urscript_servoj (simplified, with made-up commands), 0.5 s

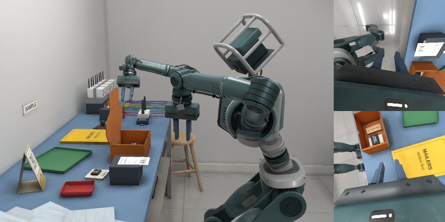R joints 104 27 -92 29 -53 99 -81, 621 -244 211, 1 56 -83, 100 -1 0, 29. L joints 5 116 18 129 -50 86 -60, 290 294 196, -1 -12 -99, 98 -19 2, 30. Torso joints 272. Base. Camera 181 1517 590, 13 -96 -24, -99 -13 -1
right: servoj([1.8154, 0.4747, -1.6110, 0.5136, -0.9214, 1.7256, -1.4064])
right: rq_move(188)
left: servoj([0.0891, 2.0229, 0.3104, 2.2435, -0.8802, 1.5078, -1.0391])
left: rq_move(185)
set_torso([0.272])
set_base([0.000, 0.000, 0.0000])

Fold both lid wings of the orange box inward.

right: servoj([1.8155, 0.4756, -1.6108, 0.5151, -0.9214, 1.7239, -1.4056])
left: servoj([0.0877, 2.0238, 0.3103, 2.2425, -0.8803, 1.5083, -1.0401])
set_base([-0.002, -0.010, 0.0626])
